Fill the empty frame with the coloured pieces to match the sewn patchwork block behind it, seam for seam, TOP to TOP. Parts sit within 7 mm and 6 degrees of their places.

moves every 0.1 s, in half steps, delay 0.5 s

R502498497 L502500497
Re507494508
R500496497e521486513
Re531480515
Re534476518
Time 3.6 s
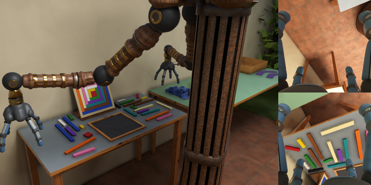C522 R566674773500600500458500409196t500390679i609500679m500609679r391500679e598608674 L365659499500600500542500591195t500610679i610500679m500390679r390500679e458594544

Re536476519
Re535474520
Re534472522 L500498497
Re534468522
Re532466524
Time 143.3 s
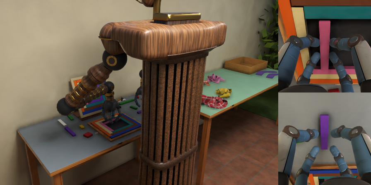C522 R513715723500600500491500400048t500466679i534500679m500533679r466501678e594582739 L451724668505600505600496493038t500529679i529500679m501472678r472501678e396652574

L501484499525500523500i502500500m500500501r499500500e492496491
L495490503522500520500t500501500m500499500e495498493
L485494516513500512500m500498500r499500500e495494503
L475498528i501500500m500498500e495492512
R499498499 L476498527r499500501e497492513
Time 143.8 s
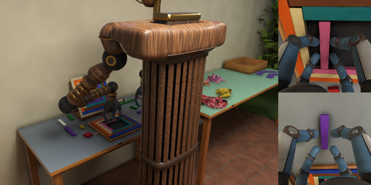C522 R512715723500600500491500400048t500466679i534500679m500533679r466501678e594582739 L452724669495600505600505493043t500532679i531500679m500469678r469500678e397652579

L484500515e496494507
hold
L497498497
hold
hold
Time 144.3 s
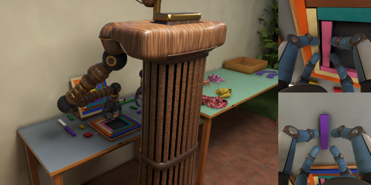C522 R513715723500600500491500400048t500466679i534500679m500533679r466501678e594582739 L448722674484597518598518495046t500533678i533500679m500468678r468500678e395650578

L502494494r500499499
L505486491497500497500
L505472491490500491500i501500500
L500460492485502487500r499500500
L475470480487514491500t500501500e474474496
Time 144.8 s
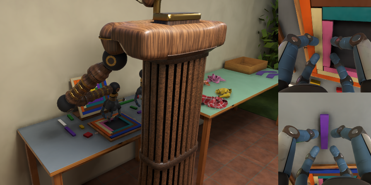C522 R513715723500600500491500400048t500466679i534500679m500533679r466501678e594582739 L447722675484597518598517495046t500533679i533500679m500467678r467501679e395650579

L450490466491526498500e456462471
L437498460494534500500e451458459
L437498460494536500500e455458460
L443498462494536500500e458456466
L446498465494536500500e461454468
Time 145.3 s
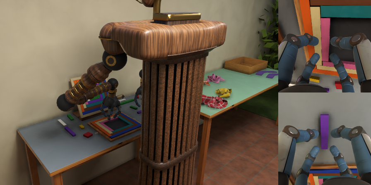C522 R513715723500600500491500400048t500466679i534500679m500533679r466501678e594582739 L447716673491599511599510492046t500533679i534500679m500467678r467500678e394649580

L449498468494536500500e464456471
L449500468494534500500e469456472
L449500468494534500500e471458472
L450498469496536499500e473456473
L453498469496536499500e474456475
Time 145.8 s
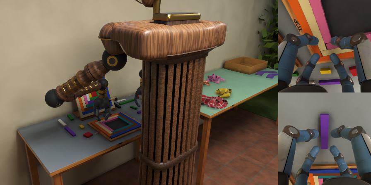C522 R512715723500600500491500400048t500466679i534500679m500533679r466501678e594582739 L431715663493599508591510460047t500534679i534500679m500467678r466500678e382638570

L452498470497534500500e476456476
L452500470497534500500
L453498469494536500500
L451498467494536500500
L450498469496536499500
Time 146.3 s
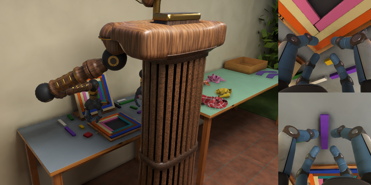C522 R512715723500600500491500400048t500466679i534500679m500533679r466501678e594582739 L417715655495600506572507431047t500534679i534500679m500467678r466500678e373626561

L450498469497536497500
L449500468499536499500e486456480
L447500466497534500500
L446498465496534499500
L441498464496536499500
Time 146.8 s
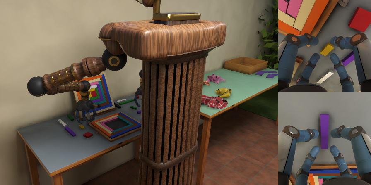C522 R512715723500600500491500400048t500466679i534500679m500533679r466501678e594582739 L404715647497600503545504411047t500534679i534500679m500467678r466500678e367614554

L440498462499536499500
L449498468499528499500
L459498474499520499500e495474488
L479498484500512500500e497484497
hold
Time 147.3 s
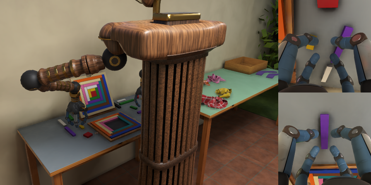C522 R512715723500600500491500400048t500466679i534500679m500533679r466501678e594582739 L389715638499600501513501401047t500534679i534500679m500467678r466500678e364603547

hold
hold
hold
hold
hold
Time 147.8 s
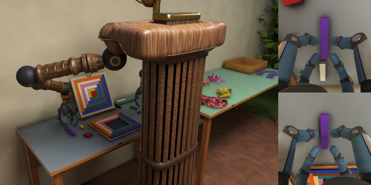C522 R512715722500600500491500400048t500466679i534500679m500533679r466501678e594582739 L378715632500600500492500400047t500534679i534500679m500467678r466500678e363595541

L503500500
hold
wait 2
L500522497
L499546499
L501550499
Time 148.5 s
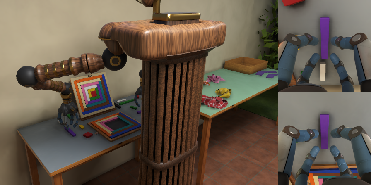C522 R512715722500600500491500400048t500466679i534500679m500533679r466501678e594582739 L379715632500600500493500400047t500534679i534500679m500467678r466500678e363596541

L501542499t500498500i497500500m500501500r502500500
L501524499t500496500i495500500m500503500r504500500
L501510499t500496500
Lt500496500i496500500m500504500r504500500
Lt500501500i499500500m500499500r499500500
Lt500497499i495500498m500504499r504500499
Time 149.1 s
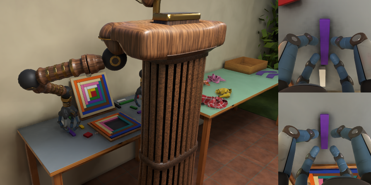C522 R512715723500600500491500400048t500466679i534500679m500533679r466501678e594582739 L379723632500600500493500400047t500534679i534500679m500467678r466500678e364601542

Li494500498m500504498r505500498
Li495500498
L501492499500500500500t500497499
L501480499i497502499m499503499r503499499
L501466499e493476502
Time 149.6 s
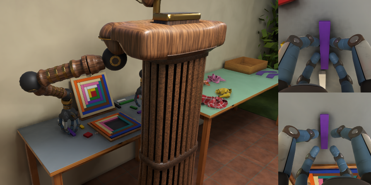C522 R512715722500600500491500400048t500466679i534500679m500533679r466501678e594582739 L379726632500600500493500400040t500530678i529500679m500470678r470500678e364604543

L506456500
L529454510
L556460518
L581476526
L595490531e502516555
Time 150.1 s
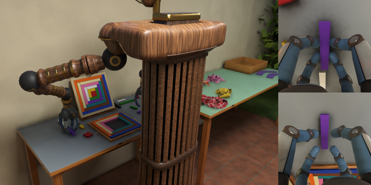C522 R512715723500600500491500400048t500466679i534500679m500533679r466501678e594582739 L379724632500600500493500400036t500528678i527499678m501472677r472501678e364603542

L601500534i496503498r503498499e505524566
L601502534e509532565
L601502534e512536564
L602502532e517538568
L601504531e521540572
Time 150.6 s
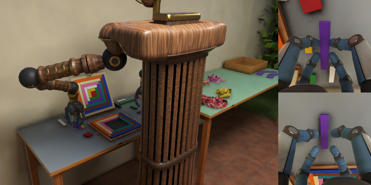C522 R512715722500600500491500400048t500466679i534500679m500533679r466501678e594582739 L392715637500600500493500400036t500528678i527499678m501472677r472501678e363599545

L601504531e524538575
L600502532e529536576
L600502532501500499500e534538576
L600502532e539538577
L600502532e543538578
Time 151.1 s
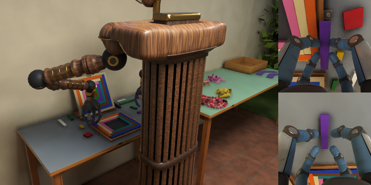C522 R512715723500600500491500400048t500466679i534500679m500533679r466501678e594582739 L420716646500600500493500400036t500528678i527499678m501472677r472500678e366607563

L598502531e547536577
L592502529i497504499m498502500e549532571
L574502523501500499500e540524554
L550500515
L524500506
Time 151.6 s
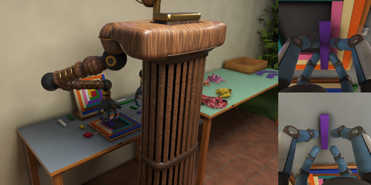C522 R512715723500600500491500400048t500466679i534500679m500533679r466501678e594582739 L447717656500600500493500400036t500528678i527499678m501472677r472500678e374617584

hold
hold
hold
Lm497503499r502498499
hold
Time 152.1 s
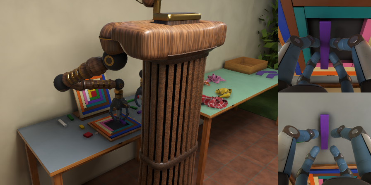C522 R513715723500600500491500400048t500466679i534500679m500533679r466501678e594582739 L467717663500600500493500400037t500528678i527500678m501472678r472500678e385625601

R500502497 L500502497497500497500
R500510497 L499510499491498492500
R500516497 L497514500490496491500
R500518497 L497516500491498492500
R500516497 L497514500494500495500
R500516497 L496508502
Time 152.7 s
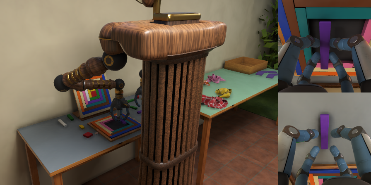C522 R512715723500600500491500400048t500466679i534500679m500533679r466501678e594582739 L467717663501600500493500400036t500529678i527500678m500472678r472500678e385625601

R501514496 L495506503503500503500t500499499i498502499m499501499r501499499
R501512496 L497508500509500505500t500501500i499500500m500501500r501500500
R500510497 L500512497512500508500i501500500m500499500r499500500
R499508499 L502514494512500511500t500501500i502500500m499498500r498499500
R500508497 L504510493509500508500t500502500i502500500m499497500r497499500
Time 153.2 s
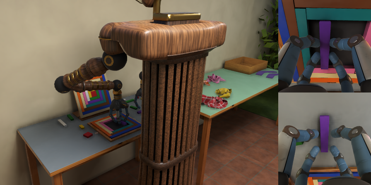C522 R512720723500600500491500400048t500466679i534500679m500533679r466501678e594585739 L467721663507599492494493400036t500529678i527500678m500472678r472500678e386627600

R500508497 L504502493i502500500m499497500r497499500
R500506497 L502494494507500495500e491496486
R500504497 L497488495513500485500i502500500m500498500
R500504497 L497486495517500478500i502500500
L503488497520500475500t500501500i502500500m500498501r499500501
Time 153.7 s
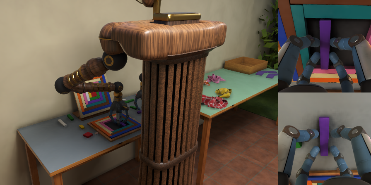C522 R513723723500600500491500400048t500466679i534500679m500533679r466501678e593588739 L466724664502600499494499400039t500530678i529500679m501472678r471501678e387629600

R500502497 L513492509517500481500i502500500
Re507516495 L527496521
R500504500t500505500i494500500m500495500r504499501 L533498526503500497500
R501504501 L525498520
R501502499t500505500i494500500m500495500r505500500 L513500509
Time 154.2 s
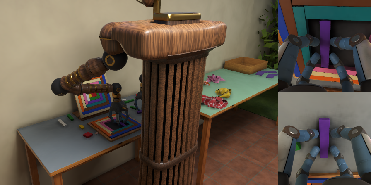C522 R513725723500600500491500400048t500466679i534500679m500533679r466501678e593590738 L467723663510599508495509401044t500532678i531500679m500468678r468500678e383629591

Ri497500499m500497499r503500499 Lr500499500
Rt500504498i494500497m500494497r506500497 Lt500499500
hold
Rt500504498i494499498m499494498r506500498
R501494499r505501499 L501496499500500500500t500499500r500498499
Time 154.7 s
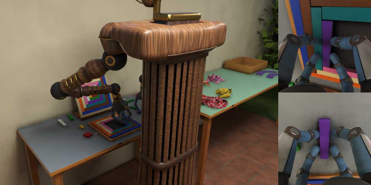C522 R513726723500600500491500400041t500470679i530500679m500530679r469500679e594592738 L473722668519597516496517402046t500533679i533500679m500467679r467501679e384633588

R501486499r504502499 L497490495499500501500
R501474499 L495478493495500506500m500499500e496478523
R501460496 L495464493488500513500r500499500
R490454481 L475464492488500516500t500501500i501500500r500500501
R471456458i495497498m498496498r504503498 L441482485492500509500
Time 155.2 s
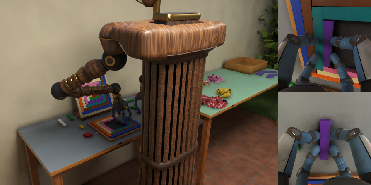C522 R512727723500600500491500400035t500473678i527501678m501527678r472499678e594592738 L473722668518597516496517402047t500534679i533500679m500467679r467501679e385633589

R452468431 L410494481497500503500r500501500
R440484411 L395498479499500501500e457464443
R435496405500498500500 L393500479497500503500e460460448
R436502406 L394500481497500503500e464462450
R439502406499498499500 L397498481497500503500e469464448
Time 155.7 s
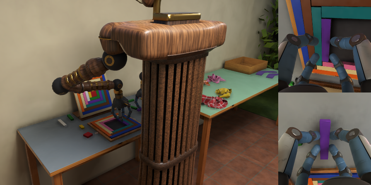C522 R512719722500600500490500400034t500473678i527501679m501526678r473499678e595587738 L470716667510599509495510401047t500533679i533500679m500466679r467499679e384627596

R439502406t500504499i495496498 L396498482497500503500e473466449
R438502404500498500500 L394498481497500503500e477468453
R438504405 L394498481497500503500e479468457
R438502405 L394498481497500503500e482468460
R439504406499498501500 L394500481497500503500e487474464
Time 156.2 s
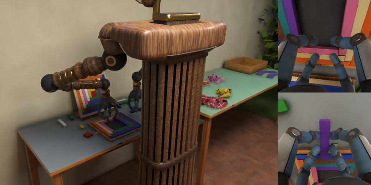C522 R497715700500600500491500400035t500473678i527501679m501527678r473499678e579596740 L443715662508599507494507400048t500534679i534500679m500466679r467500679e373618581

R438502407m497496499r503504499 L397498481499500504500e488474468
R439504409500498500500 L397498481498500506500
R447502418 L396498482
R461502439 L396498485497500503500
R479500463t500503498i496496498m497496498r503503499 L396496491497500503500e495484493
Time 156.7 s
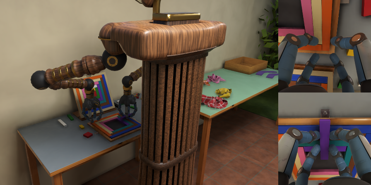C522 R480716674501600500492500400034t500473679i527501679m501526678r473499678e553610738 L414715658506600504494505400048t500534679i534500679m500466679r467500679e367609567

R494498486i496497498 L398496503499500504500e496484507
R501498499m497497499 L402498520499500504500
Rm497496498 L407498538496500504500
Ri495496498 L423498544
Rr504503498 L450498541e507504552
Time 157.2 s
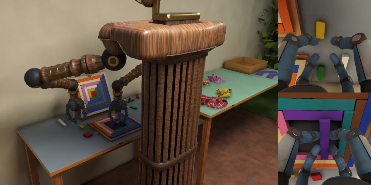C522 R464717652501600500494500400034t500473679i527501679m501527679r472500678e529621728 L385715653503600502494502400048t500534679i534500679m500466679r467500679e364603558

Rm496495498 L473498527
L492496512
hold
hold
hold
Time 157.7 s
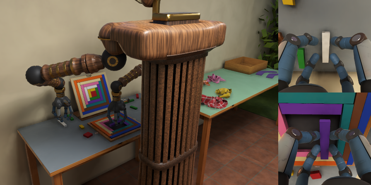C522 R463717650501600500494500400035t500473678i527501678m501527678r472500678e528621727 L358715659501600500493500400048t500534679i534500679m500466679r467500679e364601564

hold
hold
R503500503 L504498501
hold
hold
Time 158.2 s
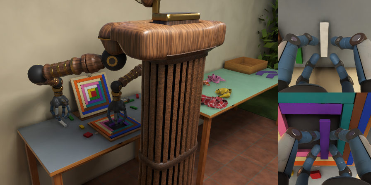C522 R463717650501600500494500400035t500473678i527501678m501527678r472500678e528621727 L354715663501600500493500400048t500534679i534500679m500466679r467500679e365601568

hold
R507508504492500509500 L503506500
R510514506485500516500 L503514500
R509516505487500515500 L504516501
R506516502491500510500 L504514501500502503500
R506510502495500506500 L501516499
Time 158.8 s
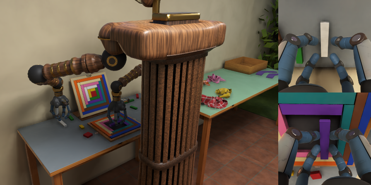C522 R463717650501600500494500400035t500473678i527501678m501527678r472500678e528621727 L355715663500600500493500400048t500534679i534500679m500466679r467500679e365601568

R509506505499500501500i496497498m497497498r503503499 L501516499500500500500
R506508502504500496500t500501500i499499500m499499500r501501500 L501512499
R501510501509500490500t500499500i501500500m500501500r499500500 L503510500
R500512497512500487500t500498500i502499500m500501500r499500500 L503510500
R498512496512500487500t500498500i502499500m500501500r498500500 L503508500
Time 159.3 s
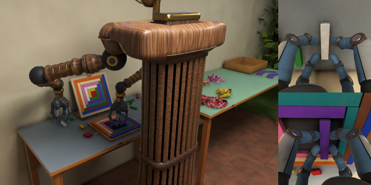C522 R464721651490599490494490401035t500473678i527501678m501527678r472500678e540624729 L355719663500600500493500400048t500534679i534500679m500466679r467500679e365603569

R497508495t500497500i503499500m500502500r498500500 L503506500
R498500496501500496500t500497500i503499500m500503500r497500500 L503506500
R500490500492500491500 L503504500
R499486504483500483500i502500500m500503500 L503504500
R501486501478500480500t500499500m499502500 L503504500e503504508
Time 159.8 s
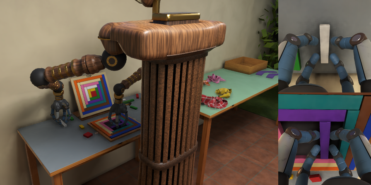C522 R464724652498600496494496400038t500471678i529501678m501529679r471499679e535624728 L355723663500600500493500400048t500534679i534500679m500466679r467500679e366606570

R507490493476500482500i501500500 L503504500e502500510
R519494479484500488500r499501500 L501502499
R529498467 Lt500497500i498500500m500503500r502500500
R529498470 L504500498t500495500i496500500m500505500r504500500
R520498480 L504500498t500495500i496500500m500505500r504500500
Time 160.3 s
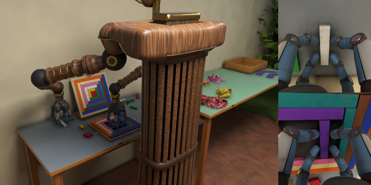C522 R464723651509599490494491401045t500468678i532501678m501532679r468499679e530624727 L355725663500600500493500400048t500534679i534500679m500466679r467500679e367608570

R509500492 Lt500496500i495500500m500504500r504500500
Lt500498499i498500499m500503499r502500499
Lt500496498i495500497m500506497r505500497
Rt500500501 Lt500497498
Rr502501500 Lt500497499i495501499m499505498r505499499
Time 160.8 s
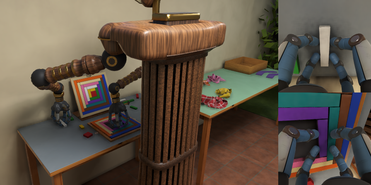C522 R469722645516597481493482402046t500467678i533501679m500533679r467500679e531626726 L355726663500600500493500400041t500530679i532500679m500469679r469500679e367607571

L503498500t500497499
R501496499500500500500r502502499 L503494500
R499492501501500501500 L503486500r503498499
R498480506507500507500t500499500i501499500m500501500 L503472500
R498464506515500513500e488470511 L501458499
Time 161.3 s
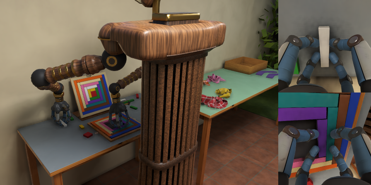C522 R469722645516597481493482402046t500467679i533501679m500533679r466499679e532626726 L355727663500600500493500400035t500527678i528499677m501473678r472501677e367608571

R500464524515498513500r499499500 L518450498i497503498
R504478562510496509500 L551448497
R506492596507496507500 L580454494e493476493
R506494610507494507500 L600464496e494478500
R507494613507492507500 L613474493e498488506
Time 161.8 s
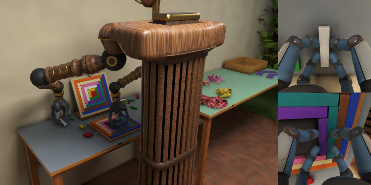C522 R469719646513598485493486401047t500466679i533500679m500533679r467501678e531625727 L355723663500600500493500400035t500527678i528499678m501473678r473501678e366606570

R504494610507492507500 L613480491e500498508
R504494610509492508500 L613484491m497504499r503497498e504504514
R504494610509492508500 L613490491e505510521
R505494612509492508500 L614496489e507514528
R505496612509492508500 L614500489
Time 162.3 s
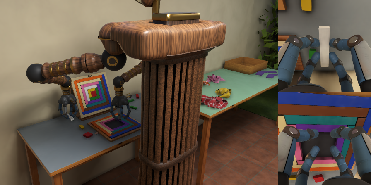C522 R469714667505600495498495400048t500466679i533500679m500534679r467500678e539613734 L373711662499600500493500400035t500527678i528499678m501473678r473501678e364599566

R504494610510492506500 L614506492499502499500
R504494610510494506500 L613514491i497504499
R504494610509494508500 L611518489e523534550
R504494610509494508500 L610522491500502500500
R504494610509494505500e519478503 L610524491
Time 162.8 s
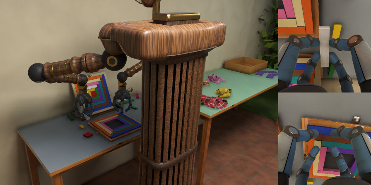C522 R469713698498600502506502400048t500466679i533500679m500534679r467500678e554602740 L403709659499600500493500400035t500527678i528499678m501473678r473501678e364599570

R504494610e513478503 L608524489
R504494610503498503500e509484502 L594520490
R502494609 L572514492499502499500
R502492609 L542508495
R501492608 L517502496
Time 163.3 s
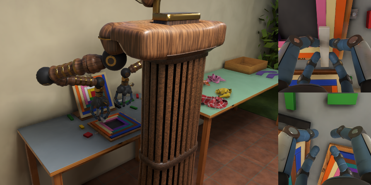C522 R470712729491599509512511401049t500466679i533500679m500534679r467500678e565594742 L434713657499600499491499400035t500527678i528500678m501473678r473501678e369608581

R500492594 L503500497
R500494569e484506499
R501496541e483500501
R501496514e489502501 Lm496504498r503497499
hold
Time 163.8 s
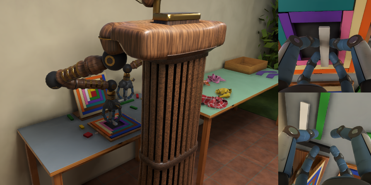C522 R470711760490599510514512402049t500466679i533500679m500534679r467500678e568590743 L453718656499600499491499400034t500527678i528500678m501473678r473501678e377617592

L500498497501500501500
R500498497 L500498497
hold
Rt500504500i500501501m500500501r500500501
Rt500517500i499502505m500498504r501501505
